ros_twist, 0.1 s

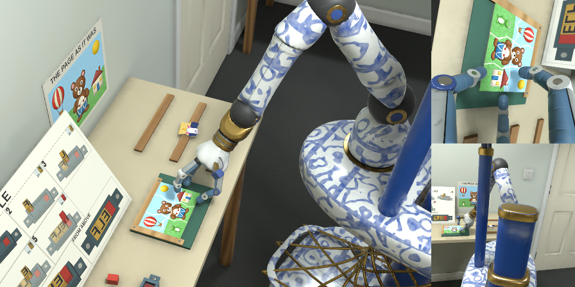R 363 390 43, 21 55 -81, 95 7 29, 55, tips 0 -36 147, 31 17 147, -31 18 147. Camera -217 1093 1164, 41 -56 -72, -78 -63 5

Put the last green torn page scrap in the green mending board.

twist: {linear: {x: 0.006, y: -0.047, z: 0.097}, angular: {x: 0.00, y: 0.00, z: 0.00}}
gripper: {position: 0.082}
thumb: {thumb_x: 0.000, thumb_y: -0.054, thumb_z: 0.003}
index: {index_x: 0.048, index_y: 0.028, index_z: 0.000}
middle: {middle_x: -0.050, middle_y: 0.027, middle_z: 0.003}
